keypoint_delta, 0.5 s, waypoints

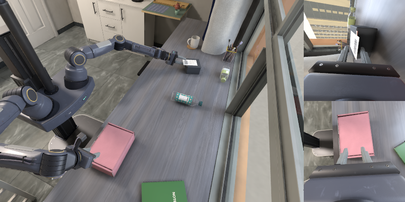R -237 718 318, 23 82 53, 91 0 -41, 40. L 289 807 1159, 97 24 -4, -24 97 1, 36. Base. Camera 891, 3 75 66, 100 -4 0

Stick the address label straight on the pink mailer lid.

R500500500500500500500500500 L500500500508465500491535501 B500500500
